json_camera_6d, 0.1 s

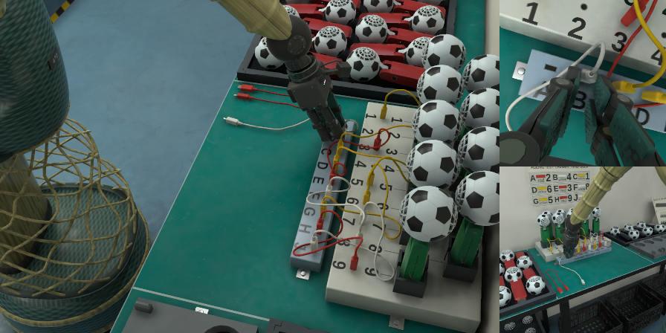R 176 -82 1207, 44 70 57, -27 70 -66, 17. Camera 889, -5 -69 -73
{"arm": {"position": [0.176, -0.082, 1.207], "rotation": [0.856, -0.132, -0.500, -0.274, 0.704, -0.655], "gripper": 0.017}}

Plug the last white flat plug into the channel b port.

{"arm": {"position": [0.175, -0.082, 1.205], "rotation": [0.856, -0.132, -0.500, -0.274, 0.704, -0.655], "gripper": 0.027}}
